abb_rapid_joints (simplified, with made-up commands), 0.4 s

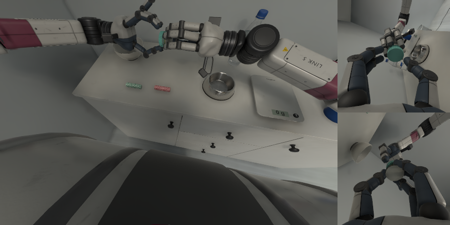R joints 95 38 104 108 141 23 72, 589 79 207, 5 100 -6, -72 8 69, 29, tips 0 -21 144, 23 8 146, 0 25 145, -23 2 145. L joints 119 58 68 97 17 -58 -96, 598 120 205, -5 -100 6, -29 -5 -96, 45, tips 0 32 145, 23 -30 147, 0 -31 146, -23 -97 134. Torso joints 93. Camera 243 13 405, 45 9 -89, 20 -98 0
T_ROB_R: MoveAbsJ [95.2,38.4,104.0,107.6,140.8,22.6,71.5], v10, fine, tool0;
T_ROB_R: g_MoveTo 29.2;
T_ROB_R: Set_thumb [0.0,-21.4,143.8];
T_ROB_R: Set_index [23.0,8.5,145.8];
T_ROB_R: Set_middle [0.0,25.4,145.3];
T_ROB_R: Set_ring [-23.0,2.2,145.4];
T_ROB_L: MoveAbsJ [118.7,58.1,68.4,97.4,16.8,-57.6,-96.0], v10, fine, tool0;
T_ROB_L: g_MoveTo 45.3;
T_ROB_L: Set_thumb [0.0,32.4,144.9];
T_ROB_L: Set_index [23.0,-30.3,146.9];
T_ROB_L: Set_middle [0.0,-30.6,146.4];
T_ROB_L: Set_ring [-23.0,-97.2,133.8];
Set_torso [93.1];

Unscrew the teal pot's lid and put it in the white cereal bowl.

T_ROB_R: MoveAbsJ [95.2,38.4,104.1,107.6,140.8,22.7,71.4], v10, fine, tool0;
T_ROB_R: g_MoveTo 14.6;
T_ROB_R: Set_thumb [0.0,11.0,127.5];
T_ROB_R: Set_index [23.0,-18.9,129.2];
T_ROB_R: Set_middle [0.0,-4.1,132.0];
T_ROB_R: Set_ring [-23.0,3.1,145.6];
T_ROB_L: MoveAbsJ [118.6,56.5,66.1,96.1,20.3,-60.1,-86.1], v30, fine, tool0;
T_ROB_L: g_MoveTo 43.5;
T_ROB_L: Set_thumb [0.0,31.4,144.9];
T_ROB_L: Set_index [23.0,-30.7,147.0];
T_ROB_L: Set_middle [0.0,-30.1,146.4];
T_ROB_L: Set_ring [-23.0,-101.6,129.5];
